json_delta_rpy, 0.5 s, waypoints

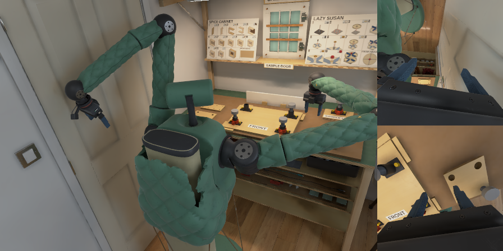R 729 -405 163, 1 0 -100, -24 -97 -1, 64. L -119 425 427, 32 12 -94, 6 99 15, 110. Base. Camera -765 -585 991, 69 51 -51, 52 -84 -14

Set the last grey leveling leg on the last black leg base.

{"right": {"position": {"x": -109.6, "y": -134.0, "z": -26.1}, "rotation": {"roll": -0.2, "pitch": 0.2, "yaw": 26.7}}, "left": {"position": {"x": -0.6, "y": -0.5, "z": -0.1}}, "base": {"forward": -0.1, "left": -0.1, "turn_left": 0.0}}
